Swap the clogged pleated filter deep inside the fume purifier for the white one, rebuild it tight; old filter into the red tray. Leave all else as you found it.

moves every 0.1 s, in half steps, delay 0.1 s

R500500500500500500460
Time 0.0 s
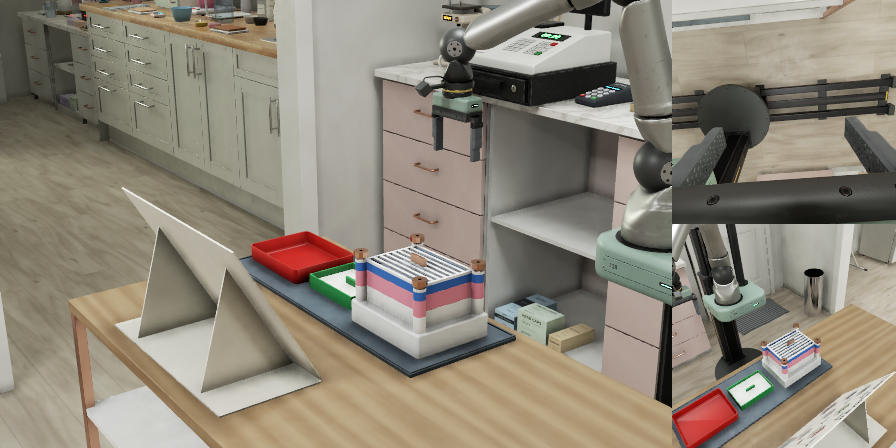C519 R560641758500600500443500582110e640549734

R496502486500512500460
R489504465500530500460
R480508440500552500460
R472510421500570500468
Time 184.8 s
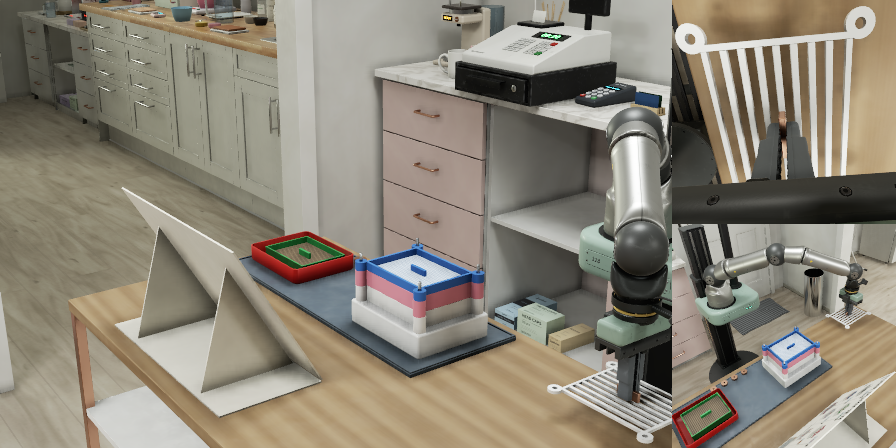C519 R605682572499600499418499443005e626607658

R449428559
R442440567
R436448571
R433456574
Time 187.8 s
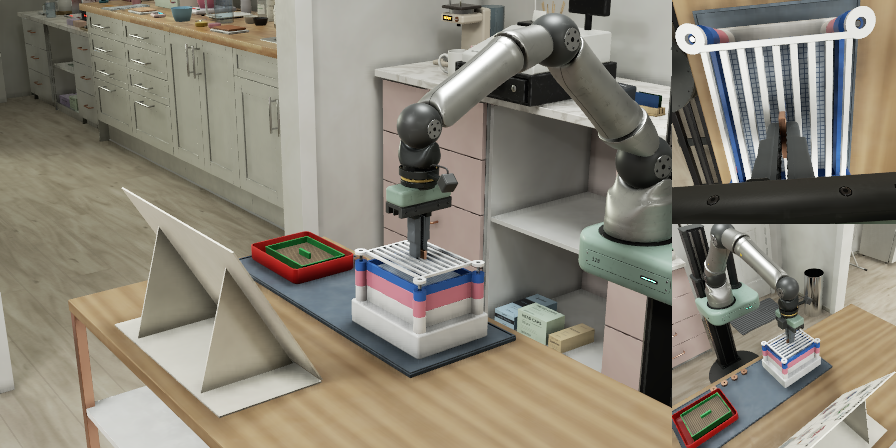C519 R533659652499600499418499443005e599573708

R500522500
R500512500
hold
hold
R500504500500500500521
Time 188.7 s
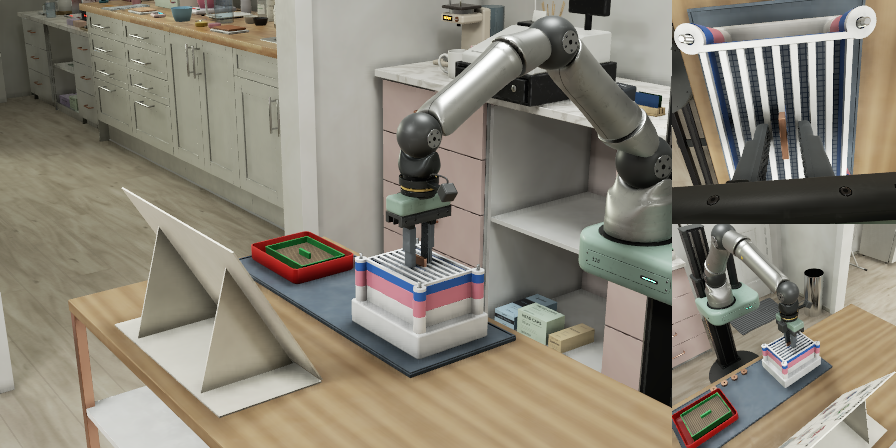C519 R533662652500600500418499443026e598574708

R499468502500504500500
R498452518500516500512
R495450547500536500500
R491458575500552500500
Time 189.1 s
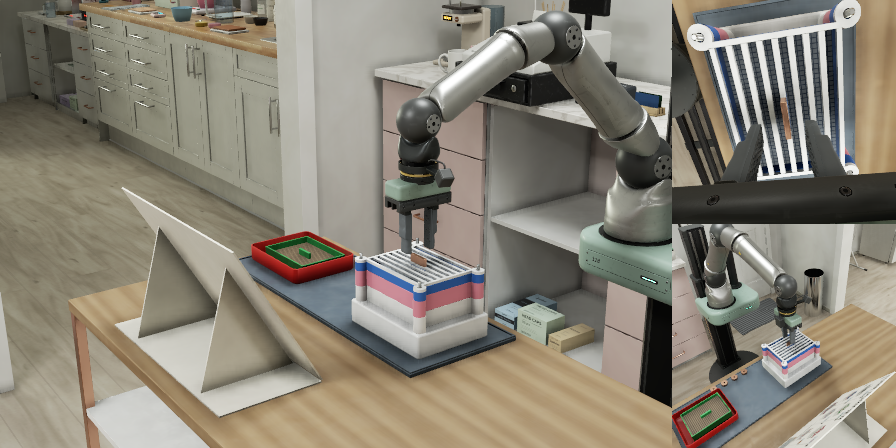C519 R533655655499600500413499451038e600572709

R489474595500562500500
R488494606500566500500
R487510607500566500500
R488530604501566498500
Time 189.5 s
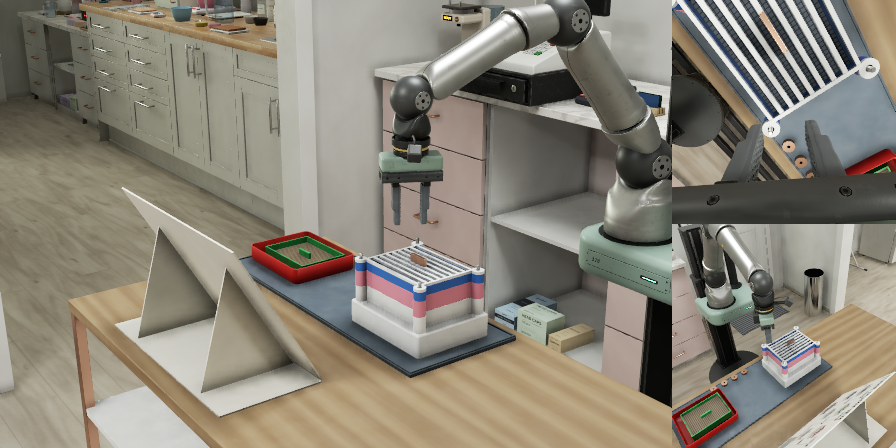C519 R530651676499600500400499496038e605565717

R488548597501566498500
R491568583500566500500
R493582570500566500500
R493594551502564501500e473522485
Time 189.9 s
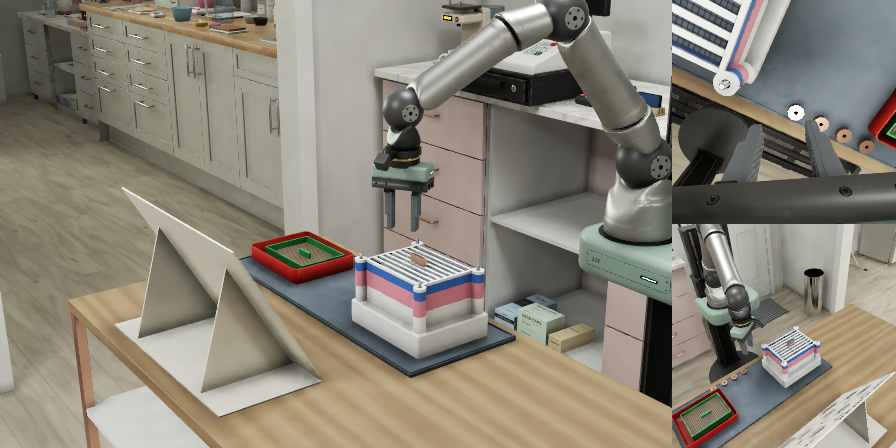C519 R528663696499600499411500545038e605564722

R495602534502564501500e468530475
R498590518500554500500
R499564510500540500500
R501538503500524500500
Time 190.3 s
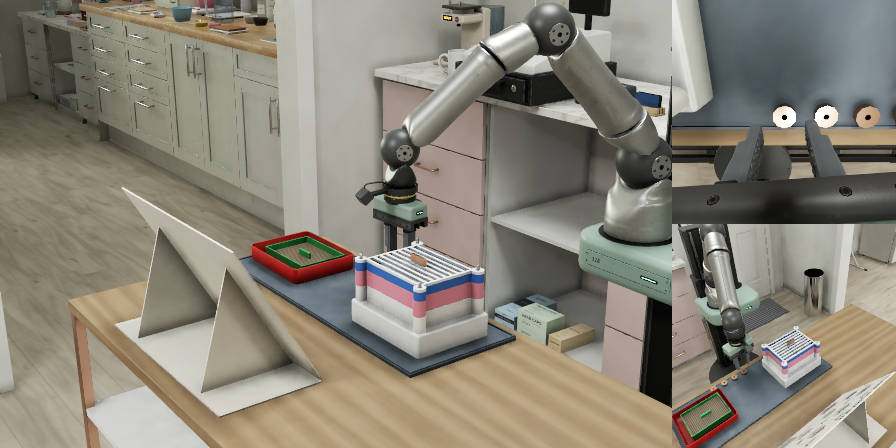C519 R527683703500600500439500579038e599570719

hold
R500502500
hold
hold
R500516500
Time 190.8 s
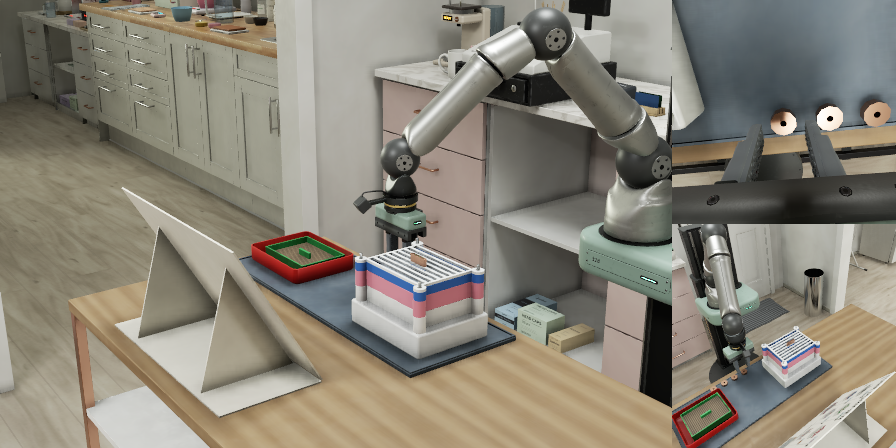C519 R527686703500600500445500583038e597572717

R500532500
R500534500
R500524500
R500514500
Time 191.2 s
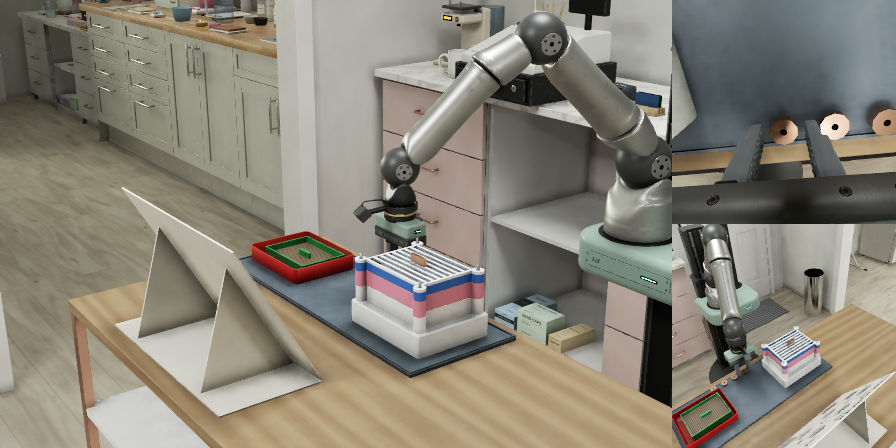C519 R527691703500600500444500583038e595574716

hold
hold
hold
R500500500500500500462
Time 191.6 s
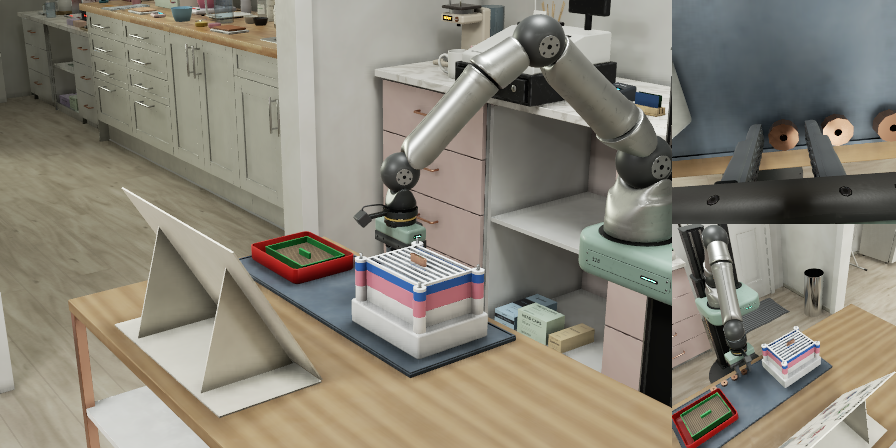C519 R527693703500600500444500583038e594575716

hold
hold
hold
R500486500
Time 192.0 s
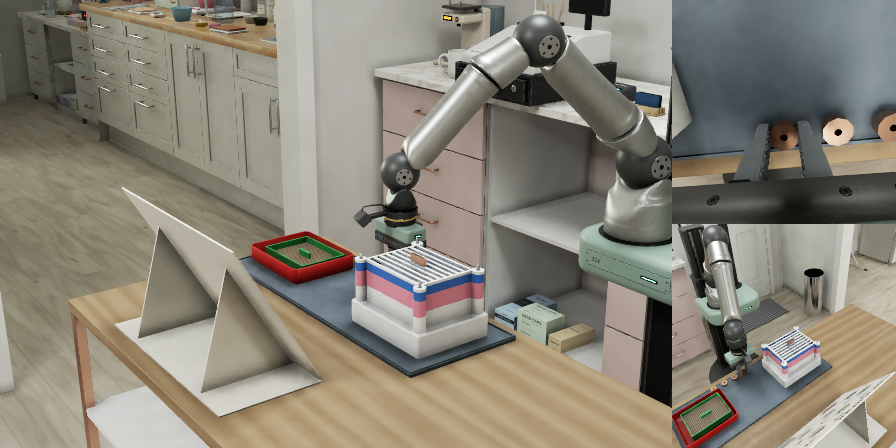C519 R527693703500600500444500583024e594575716

R500460500
R501438498500484500500
R499428497500456500500
R499428496500426500500
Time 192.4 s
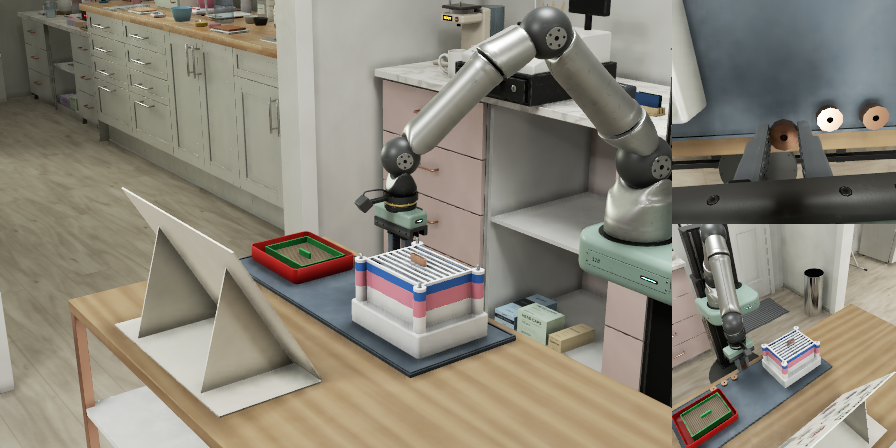C519 R527683703499600500437500577024e597571718

R503434492500402500500
R505442485500388500500
R506444477500384500500
R508448471500384500500
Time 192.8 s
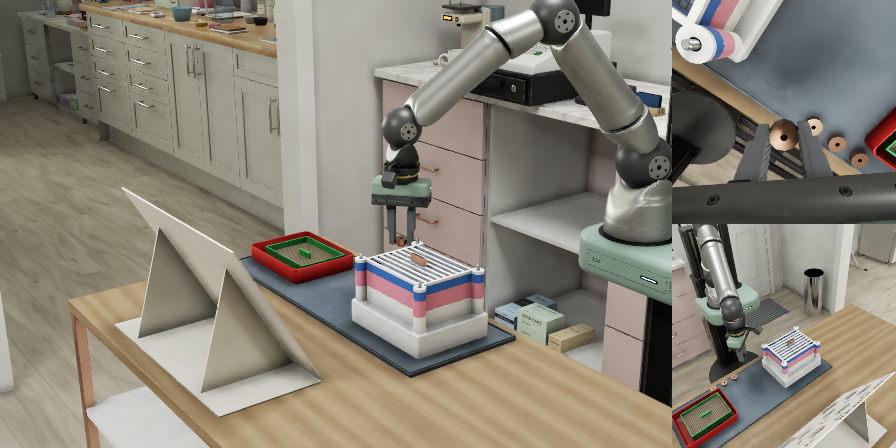C519 R528669700499600500401499512024e602566725

R510452465500384500500
R512458460500384500500
R513462456500386500500
R514464452498386499500
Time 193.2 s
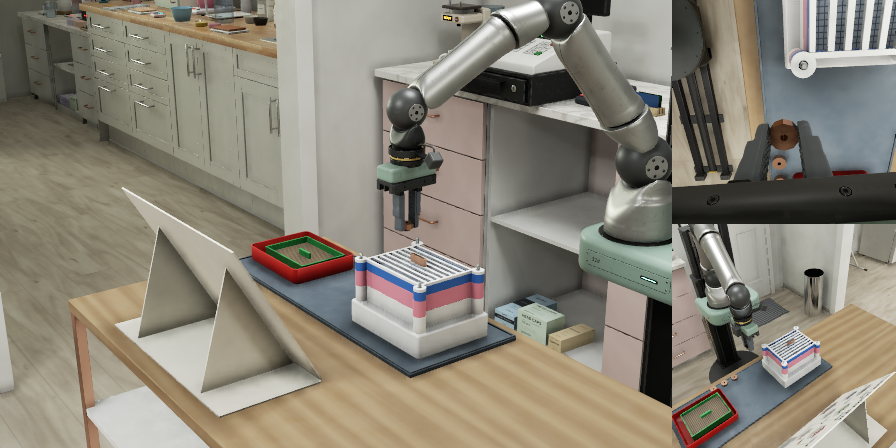C519 R530659692499600500428499431024e604563729

R515470450498384499500
R514478452500392500500
R513484456500406500500
R509490467500434500500
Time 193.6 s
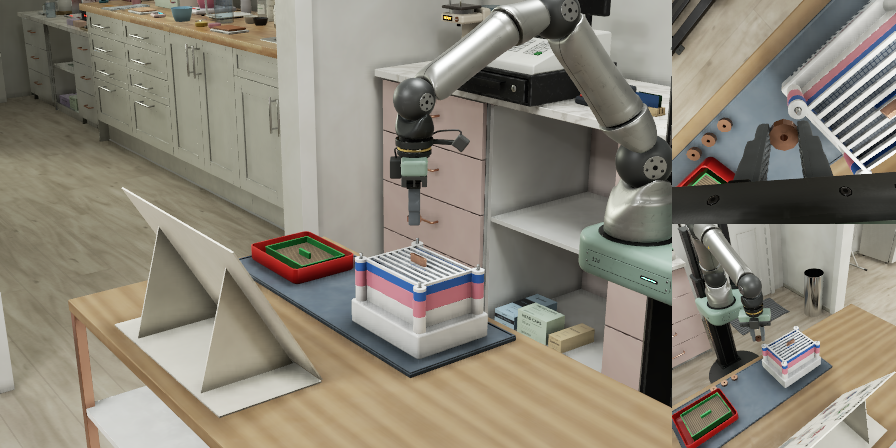C519 R533653682500600500503500400024e603563731

R504496487500470500500
hold
hold
hold
R500516500
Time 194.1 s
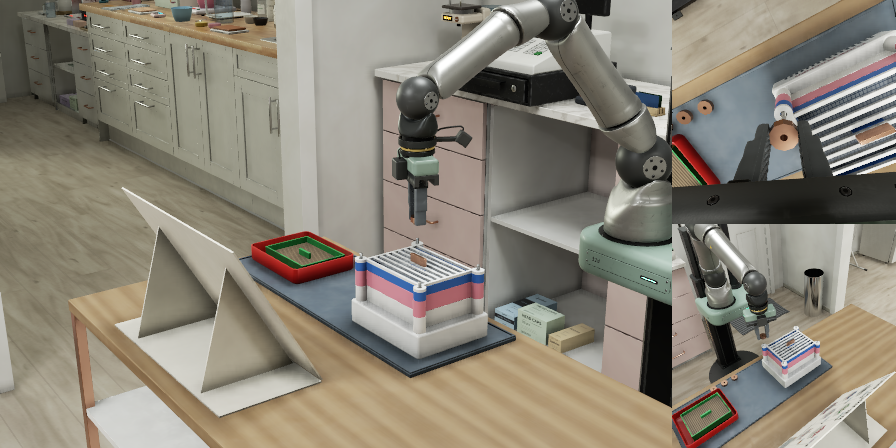C519 R534652679500600500524500403024e602564731

R500530500
R500534500
R500528500
R500524500
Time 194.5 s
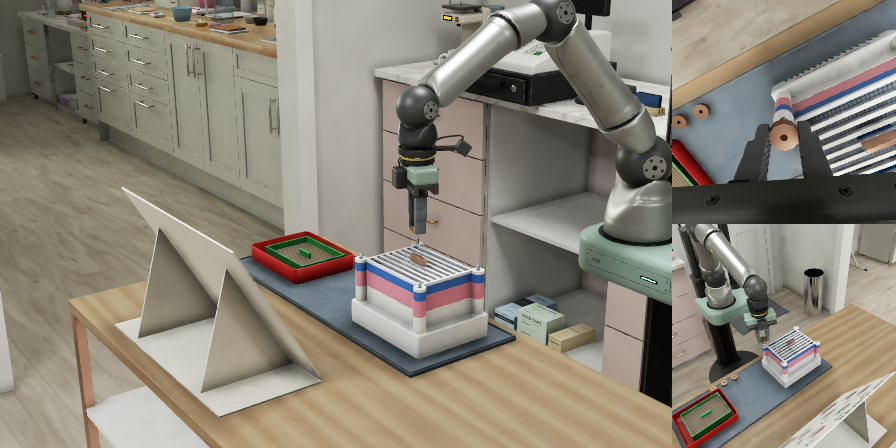C519 R534657679500600500524500403024e601565730

R500518500
R500510500
R500504500500508500500
R498504499500548500500
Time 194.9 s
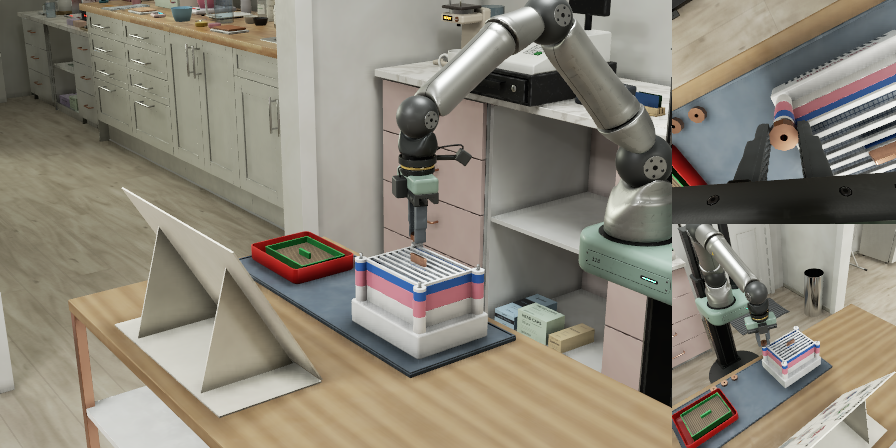C519 R534660679500600500524500403024e600566730

R498504499500592500500
R498504499500612500500
R498504499500616500500
R498504499500616500500
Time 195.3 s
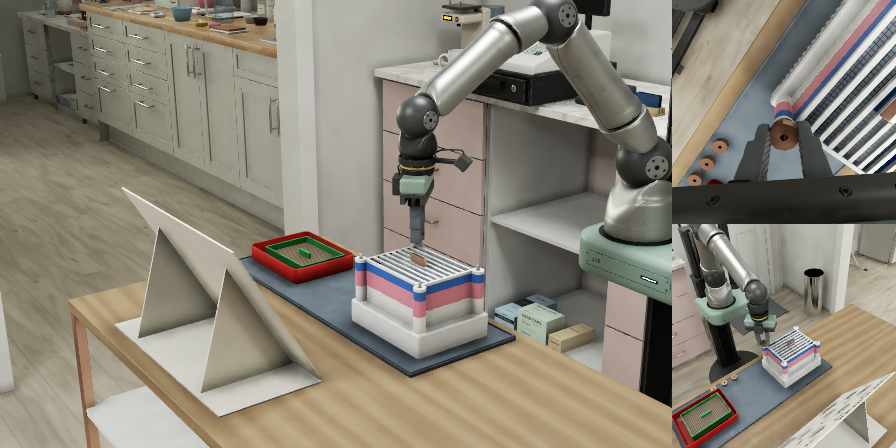C519 R534660679500600500468500405024e602565726

R498504499500618500500e517496468
R498504499500618500500
R498504499500616500500
R498504499500616500500
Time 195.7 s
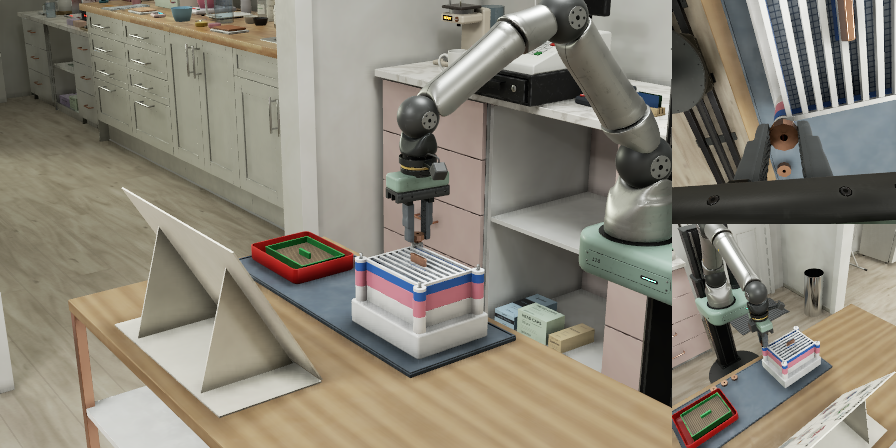C519 R534660679500600499406500465024e605564720

R498504499500616500500
R498504499500616500500
R498504499500618500500
R498504499500618500500
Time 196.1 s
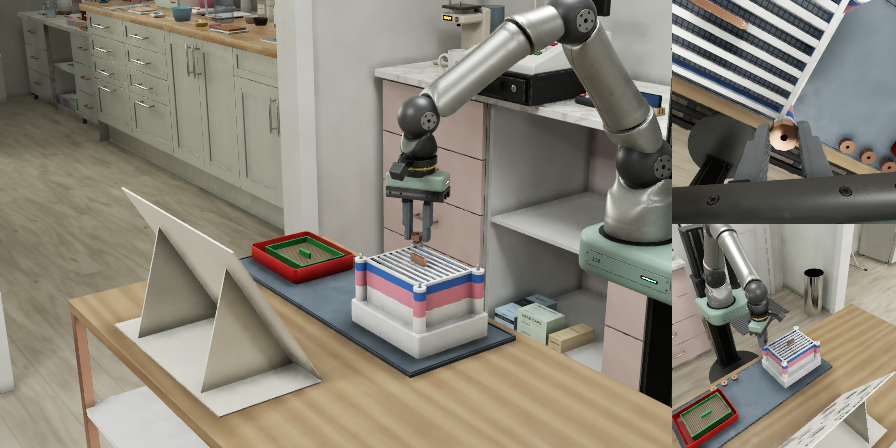C519 R534660679499600500413500549024e608564715

R498504499500616500500
R498504499500616500500
R498504499500618500500
R498504499500616500500
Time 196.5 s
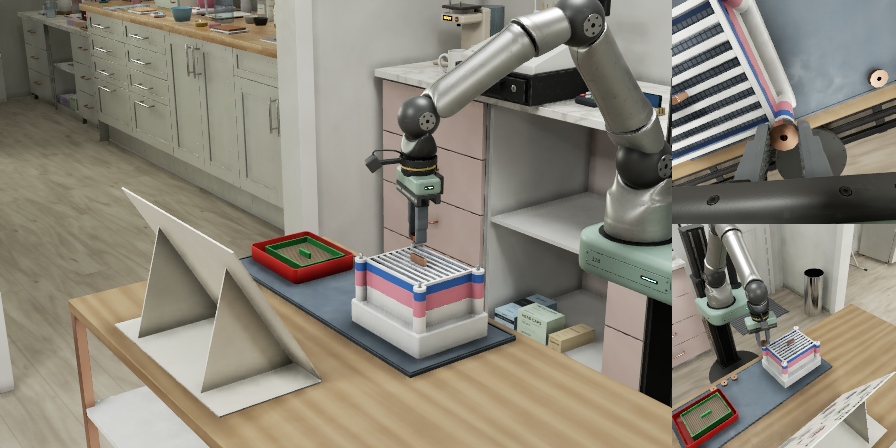C519 R534660679499600500482500598024e611565710

R498504499500616500500
R498504499500618500500
R498504499500618500500
R498504499500616500500
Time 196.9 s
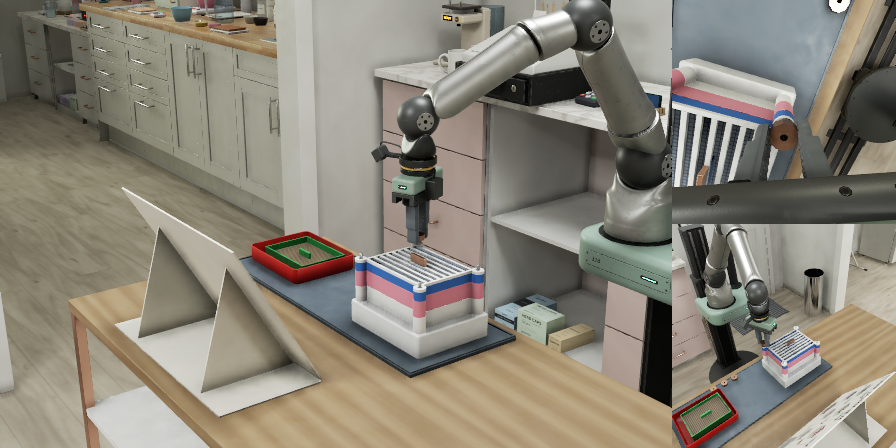C519 R534661679500600500564500577024e613566704

R498504499500616500500
R498504499500616500500
R498502499500616500500
R498500499500616500500
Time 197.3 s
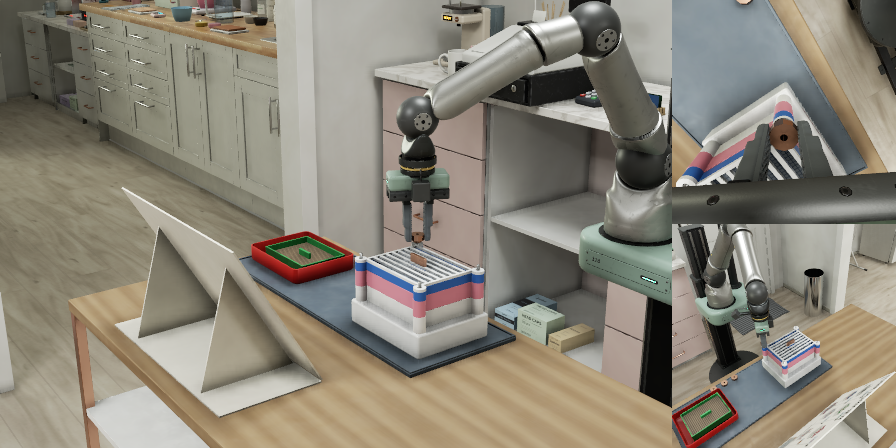C519 R534661679500600500600500500024e615568698

R498496499500608500500
R498496499500568500500
R498496499500524500500
hold
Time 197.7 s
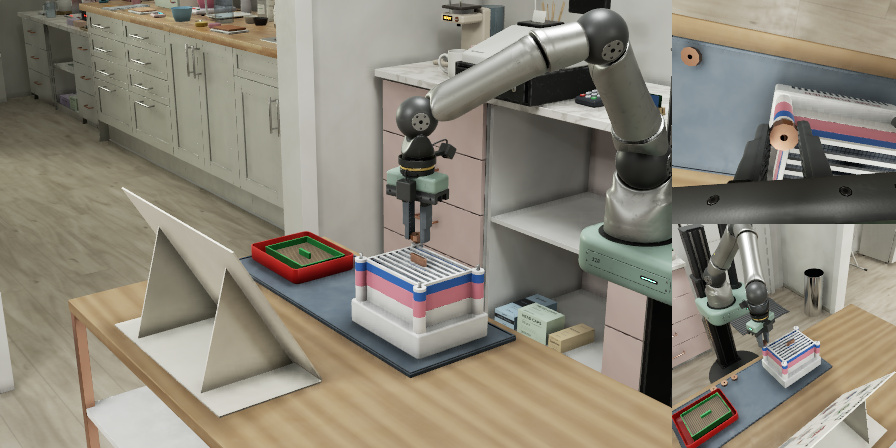C519 R534661679501600500575499434024e617570693

hold
R500498500500452500510
R500500500500404500509
R500500500500388500500
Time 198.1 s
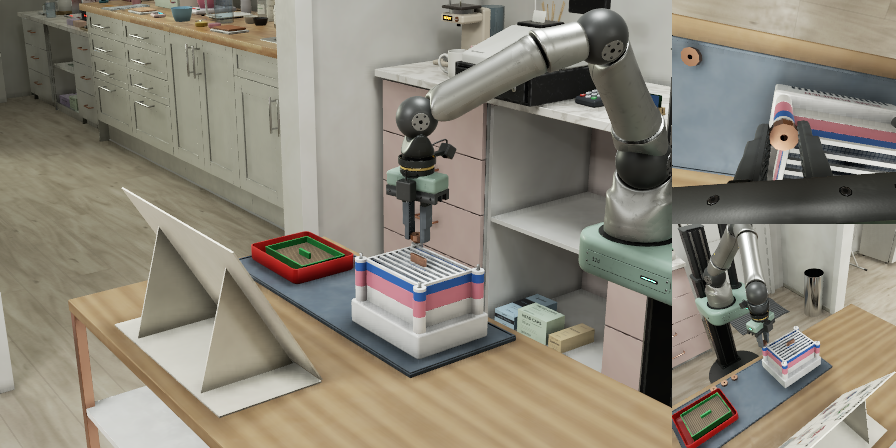C519 R534661679501600500583500444032e617569694

R500500500500386500500
R500500500500386500500
R499500502500388500500
R500500500501388498500e491494520
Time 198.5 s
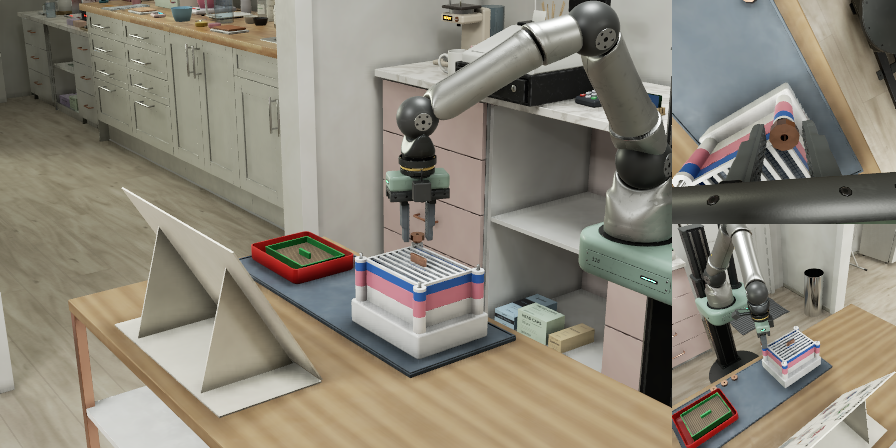C519 R534661679500600500596500527033e614567701

R500500500501386498500
R500500500500386500500
R499500502498388499500
R500500500500388500500
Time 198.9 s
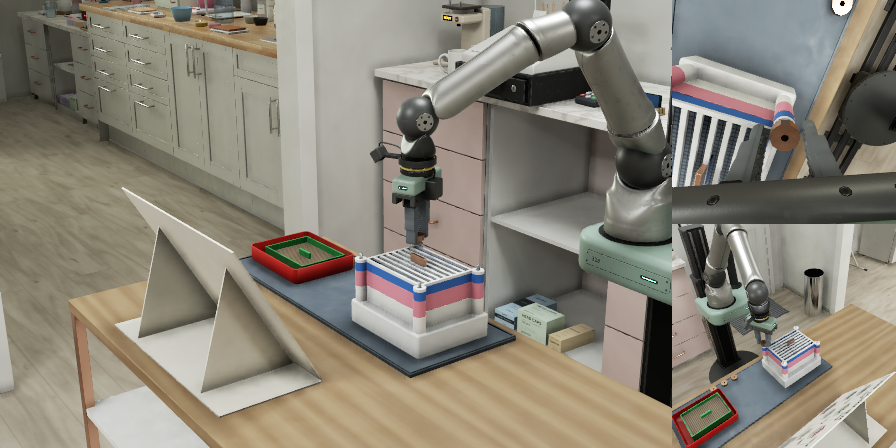C519 R534661679500600501542499591033e612565706

R501500498500386500500
R501500498500386500500
R500500500500386500500
R500500500500388500500
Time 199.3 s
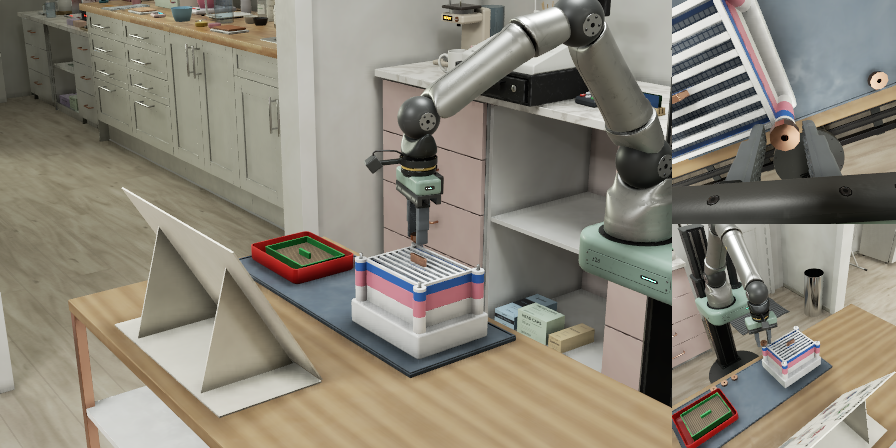C519 R534661679499600500459499591033e610564711

R500500500500388500500
R500500500501386498500
R500500500501386498500
R500500500500388500500
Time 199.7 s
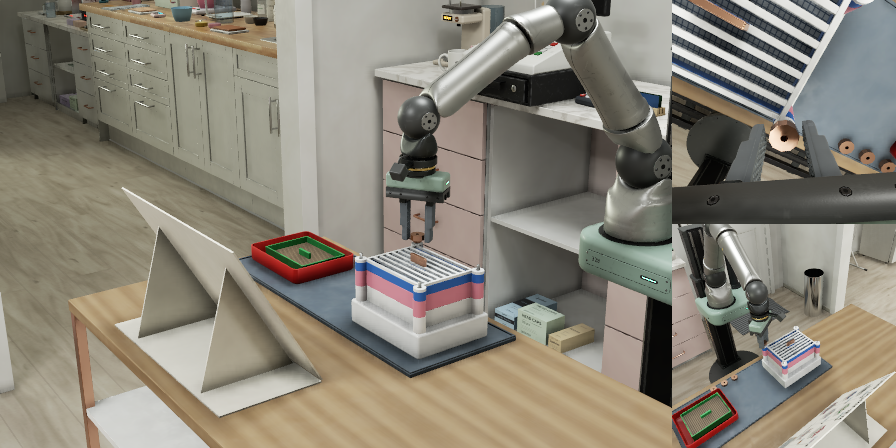C519 R534660679499600500404499528033e607564717

R500500500498388499500
R500500500498386499500
R499502502500386500500
R500500500500388500500
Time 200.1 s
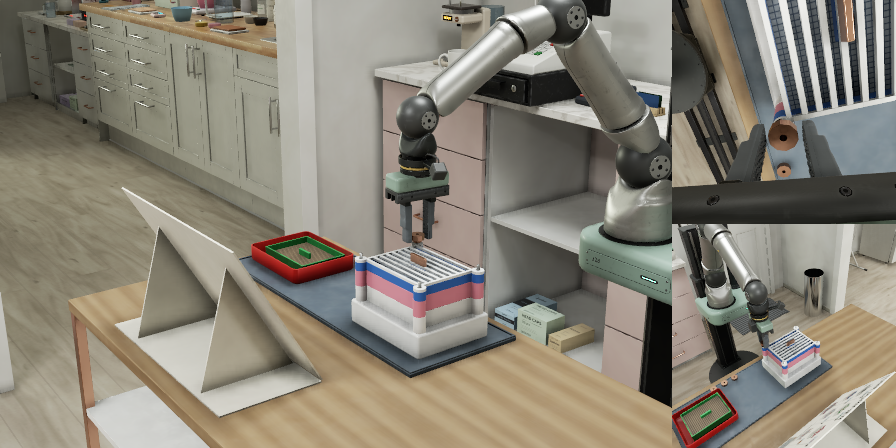C519 R534661679500600499416500445033e604565722

R500500500500388500500
R500500500500386500500
R502500501498394499500
R500500500498436499500e497502509
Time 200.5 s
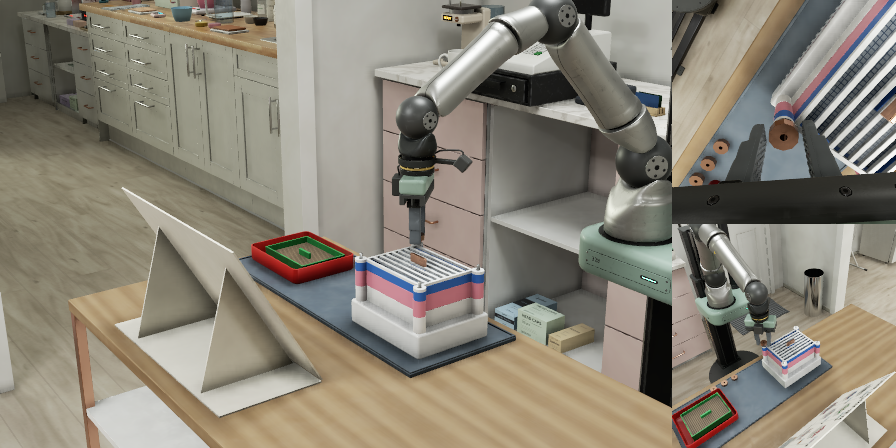C519 R534661679500600500488500401033e601566727

R500500500500486500467
R501500498500544500500
R500500500500590500500
R500500500500610500500
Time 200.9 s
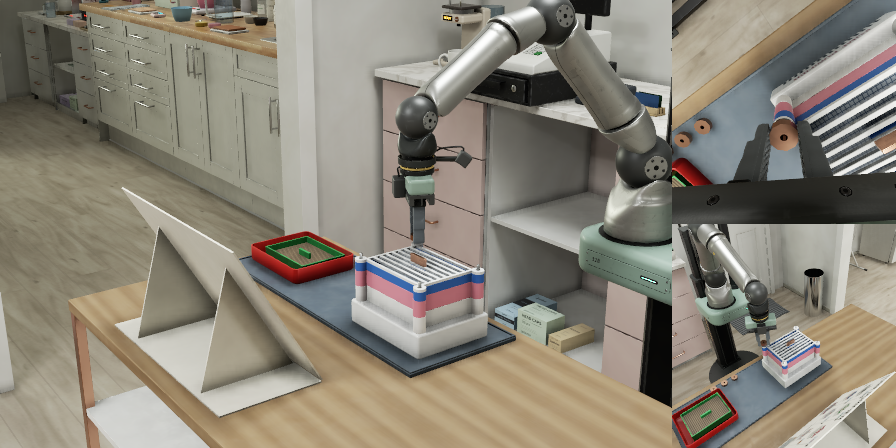C519 R534661679501600499501499400024e601566728

R500500500500614500500
R500500500502614501500
R500500500502614501500
R500500500500612500500
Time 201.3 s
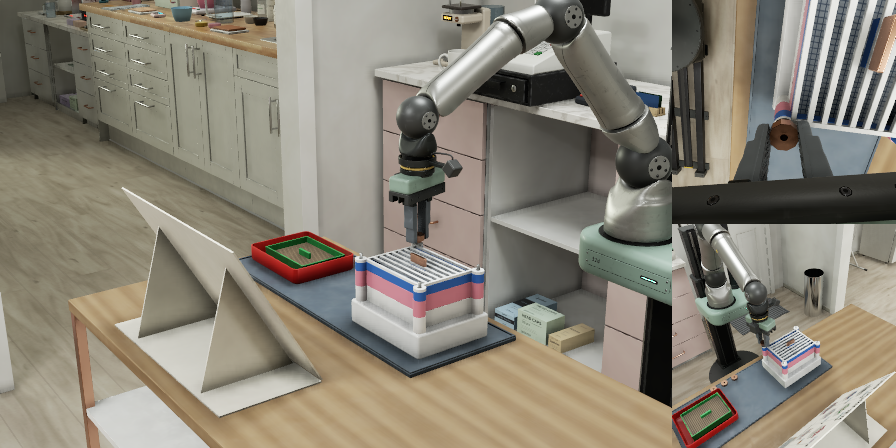C519 R534661679500600499426499433024e604565723

R500500500500614500500
R500500500500614500500
R498500499500612500500
R498500499500612500500
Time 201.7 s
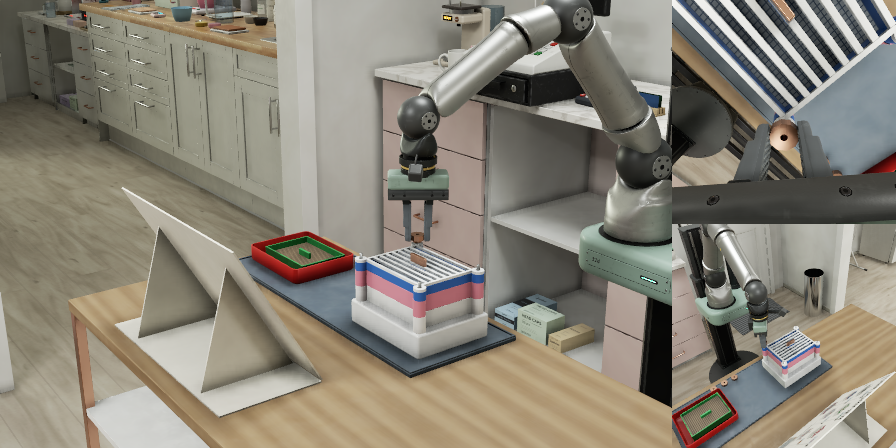C519 R534661679499600499401499513024e607564718

R498500499500614500500
R498500499500614500500
R498500499500614500500
R498500499500612500500
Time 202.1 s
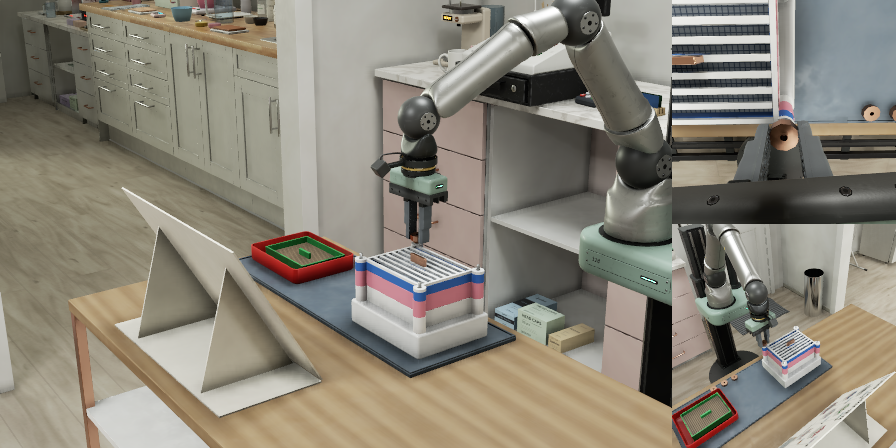C519 R534661679499600500446500584024e610564712

R500500500500612500500
R500500500500614500500
R500500500500614500500
R500500500500614500500
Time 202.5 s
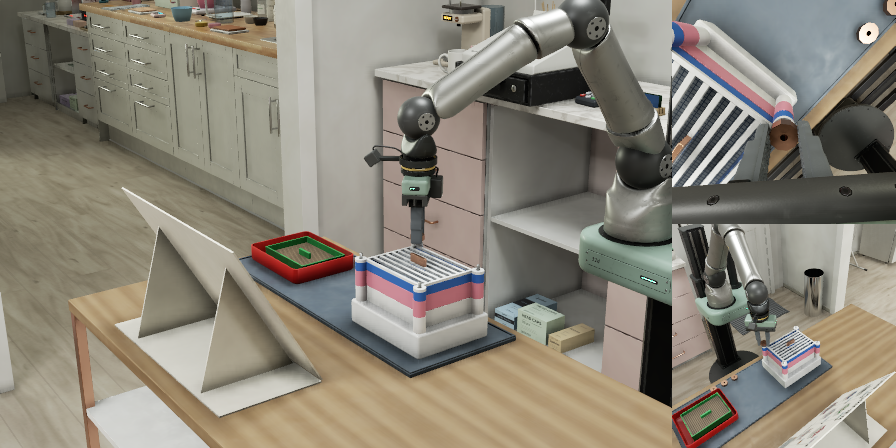C519 R534661679499600500528500596024e612565707

R500500500501614498500
R500500500501614498500
R500500500500612500500
R500500500500612500500
